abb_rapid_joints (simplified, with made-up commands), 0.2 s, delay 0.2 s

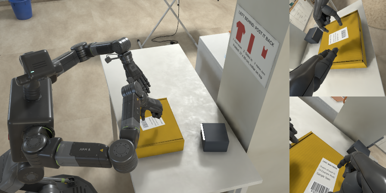R joints 106 27 -83 101 65 -85 73, 554 -41 126, -4 5 -100, 100 4 -4, 43, tips 15 7 124, 15 86 126, 6 43 74, -10 41 66, -21 39 60. L joints 89 49 -57 101 93 -87 -10, 506 191 130, -7 12 -99, -48 87 14, 30, tips 56 -104 75, 27 -144 97, 4 -154 102, -18 -145 98, -40 -123 86. Torso joints 173. Base. Camera 256 -1066 1187, 19 73 -66, 97 -25 0
T_ROB_R: MoveAbsJ [106.2,27.0,-82.6,101.2,64.9,-85.3,72.7], v10, fine, tool0;
T_ROB_R: g_MoveTo 43.1;
T_ROB_R: Set_thumb [14.7,6.8,124.4];
T_ROB_R: Set_index [15.3,86.2,125.7];
T_ROB_R: Set_middle [6.4,43.5,74.4];
T_ROB_R: Set_ring [-9.8,40.5,66.2];
T_ROB_R: Set_little [-21.2,38.8,59.7];
T_ROB_L: MoveAbsJ [88.9,48.8,-56.5,101.0,92.6,-87.1,-10.4], v10, fine, tool0;
T_ROB_L: g_MoveTo 29.9;
T_ROB_L: Set_thumb [55.6,-103.8,74.7];
T_ROB_L: Set_index [26.8,-143.6,96.7];
T_ROB_L: Set_middle [4.2,-153.7,101.6];
T_ROB_L: Set_ring [-17.6,-144.6,97.5];
T_ROB_L: Set_little [-40.3,-122.7,85.5];
Set_torso [173.1];
Set_base [0.0,0.0,0.0];

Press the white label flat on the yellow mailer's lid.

T_ROB_R: MoveAbsJ [104.7,25.8,-84.6,101.7,60.9,-83.3,70.9], v40, fine, tool0;
T_ROB_R: Set_thumb [14.9,7.4,124.3];
T_ROB_R: Set_index [15.3,86.4,125.7];
T_ROB_R: Set_middle [6.4,42.6,73.5];
T_ROB_R: Set_ring [-9.8,40.6,65.5];
T_ROB_R: Set_little [-20.9,38.8,59.7];
T_ROB_L: MoveAbsJ [88.4,49.5,-56.4,101.8,92.3,-86.8,-9.6], v20, fine, tool0;
T_ROB_L: g_MoveTo 29.8;
T_ROB_L: Set_thumb [55.8,-104.2,74.8];
T_ROB_L: Set_index [26.8,-143.1,96.5];
T_ROB_L: Set_middle [4.2,-153.1,102.2];
T_ROB_L: Set_ring [-17.5,-144.4,97.8];
T_ROB_L: Set_little [-40.1,-122.0,85.9];
Set_base [-0.2,0.0,0.0];
